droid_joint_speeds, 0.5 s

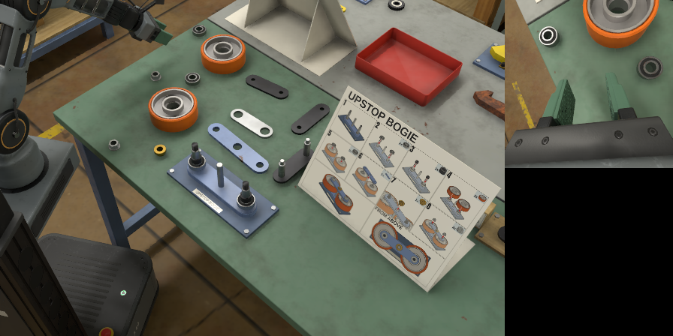R joints 15 33 101 -76 25 -79, 598 -224 113, 46 -55 -70, -77 -64 0, 43. Torso joints 505. Base. Camera -735 -820 1229, 61 15 -78, 23 -97 0

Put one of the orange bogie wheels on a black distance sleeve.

[0.22, 0.23, -0.49, 0.49, 0.07, -0.57, 0.24, 0.000, 0.000, 0.000, 0.000]
